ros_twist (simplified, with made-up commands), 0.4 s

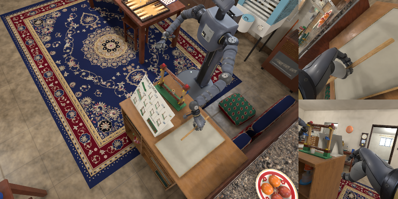R 438 -201 81, 41 71 -58, 68 18 71, 31, tips 15 15 124, 15 79 126, 6 44 74, -10 40 66, -21 39 60. L 581 628 87, 0 1 -100, 20 -98 -1, 8, tips 15 -33 124, 23 -56 125, 6 -56 125, -10 -43 56, -22 -42 51. Base. Camera 1219 932 1499, -26 -43 -87, -89 46 4

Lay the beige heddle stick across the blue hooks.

right_twist: {linear: {x: 0.000, y: 0.000, z: 0.000}, angular: {x: 0.00, y: 0.00, z: 0.00}}
right_gripper: {position: 0.031}
right_thumb: {thumb_x: 0.000, thumb_y: 0.000, thumb_z: 0.000}
right_index: {index_x: 0.000, index_y: 0.000, index_z: 0.000}
right_middle: {middle_x: 0.000, middle_y: 0.000, middle_z: 0.000}
right_ring: {ring_x: 0.000, ring_y: 0.000, ring_z: 0.000}
right_little: {little_x: 0.000, little_y: 0.000, little_z: 0.000}
left_twist: {linear: {x: -0.086, y: -0.008, z: 0.170}, angular: {x: 0.04, y: 0.16, z: -0.53}}
left_gripper: {position: 0.000}
left_thumb: {thumb_x: 0.000, thumb_y: 0.000, thumb_z: 0.000}
left_index: {index_x: 0.000, index_y: 0.000, index_z: 0.000}
left_middle: {middle_x: 0.000, middle_y: 0.000, middle_z: 0.000}
left_ring: {ring_x: 0.000, ring_y: 0.000, ring_z: 0.000}
left_little: {little_x: 0.000, little_y: 0.000, little_z: 0.000}
cmd_vel: {linear: {x: 0.000, y: 0.000}, angular: {z: 0.000}}
